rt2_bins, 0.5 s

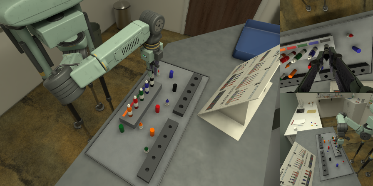R 559 173 140, 0 0 -100, 0 100 0, 14. Base. Camera 934 -261 707, -46 42 -78, 73 69 -5

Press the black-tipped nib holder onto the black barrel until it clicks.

0 128 128 125 128 128 128 241 128 128 128
